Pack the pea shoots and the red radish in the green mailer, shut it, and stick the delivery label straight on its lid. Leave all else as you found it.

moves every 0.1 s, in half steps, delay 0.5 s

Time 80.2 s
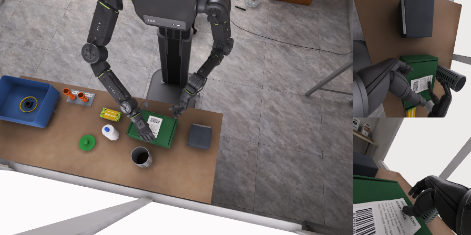C571 R464767319535589471536458417027t516519604i517558605m503559605r490559602l477561592e399707407 L497751345417514445471407520080t512507604i518414605m503413606r489416603l477416588e566732437

R510514537500500500500t498504500 L538478485
R508512520t499506499 L520488492
R518510505t502503500
R533506494 L501498499499500499500
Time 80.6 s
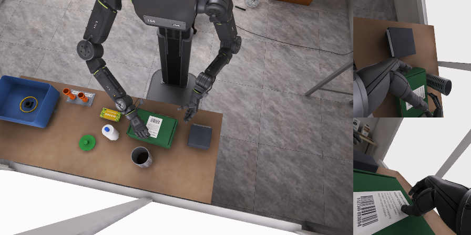C571 R459767325535589470536458417032t515514605i517558605m503559605r490559602l477561592e393708413 L509744338417514446459419542080t512510603i518411604m503410606r489410602l476413586e575727436

R546504488t503499500 L500500500
R554502486t503497500e538510476
R556502484
R556500490t502495501
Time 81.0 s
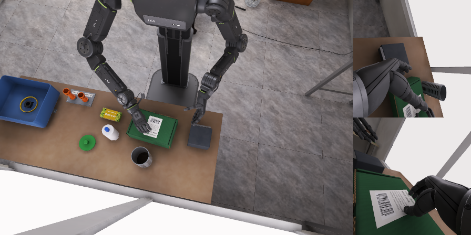C571 R460768331535589470536458417025t510521604i517558605m503559605r490559602l477561592e393711417 L515740336417514446454427551080t512510603i518411604m503410605r489410602l476413586e579725435

R546490515
R538482544t501495501
R527492556
R517506555t499499500
